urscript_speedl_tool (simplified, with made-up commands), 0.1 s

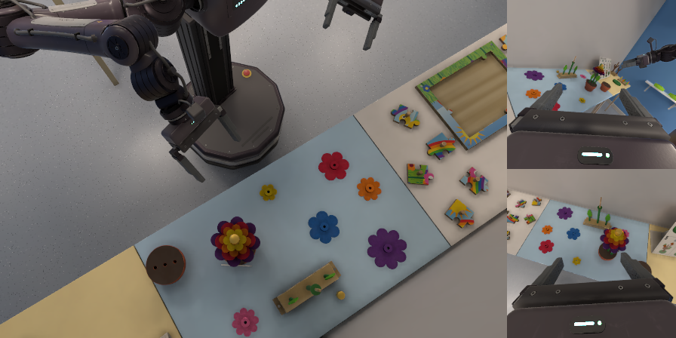R -74 760 244, 49 73 -47, -62 -8 -78, 110. L 235 785 566, -31 12 -94, -89 -38 25, 110. Base. Camera 1127, 0 96 27, 100 0 0

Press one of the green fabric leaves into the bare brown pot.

right: speedl(in_tool([-0.003, 0.010, 0.003, 0.00, 0.00, 0.00]), a=5)
right: rq_move(0)
left: speedl(in_tool([0.000, 0.004, 0.009, 0.00, 0.00, 0.00]), a=5)
left: rq_move(0)
set_base([0.053, -0.153, -0.14])
